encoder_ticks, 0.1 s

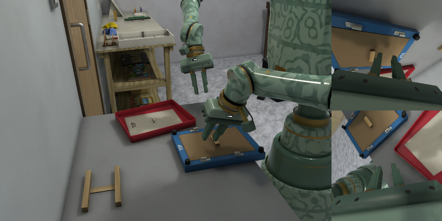R joints 87 44 -112 114 -109 45 -5, 395 -93 112, 2 50 -87, 87 -43 -23, 23. L joints 46 46 -65 110 72 -72 -14, 453 151 72, 28 -35 -89, 96 3 29, 24. Torso joints 360. Base. Camera 716 830 506, -18 -88 -43, -97 23 -6
3041,2554,770,3342,813,2555,1990,23,2568,2576,1305,3296,2865,1232,1886,24,360,0,0,2048

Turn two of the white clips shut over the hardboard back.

3037,2514,770,3346,725,2591,2146,23,2589,2564,1311,3255,2929,1179,2139,24,361,0,0,2048
